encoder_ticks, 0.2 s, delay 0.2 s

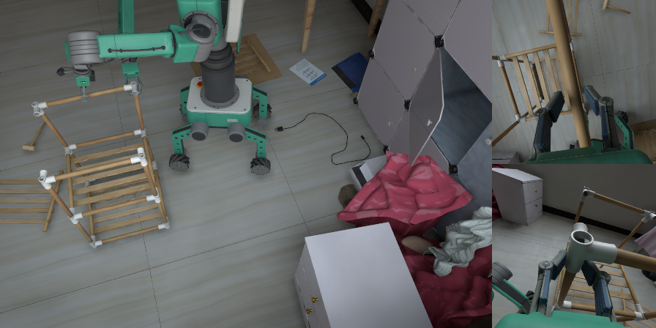R joints 83 -2 46 83 49 -28 23, 350 185 109, -29 89 -35, 94 33 7, 23. L joints 111 28 40 102 84 47 -86, 543 253 151, 23 8 -97, 35 -94 0, 36. Torso joints 111. Base. Camera -205 1423 1449, 3 -55 -83, -100 -6 0
2990,2020,2572,2995,2608,1729,2309,23,3308,2367,2500,3211,3005,2588,1070,36,111,0,0,2048

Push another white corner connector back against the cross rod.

2990,2022,2574,2997,2608,1730,2306,0,3335,2378,2512,3197,3049,2606,1012,12,111,0,0,2048
